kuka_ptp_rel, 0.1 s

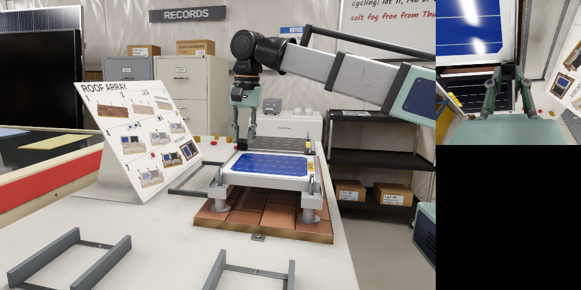R joints -68 106 93 93 -1 -103 71, 295 584 1002, 4 5 -100, 7 100 5, 25. Torso joints 557. Base. Camera -478 494 1157, 96 19 -22, 20 -98 0

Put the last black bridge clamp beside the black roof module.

PTP_REL {A1 -0.02, A2 -0.05, A3 0.8, A4 0.8, A5 -0.12, A6 -0.27, A7 -0.01}
GRIP(15.6)
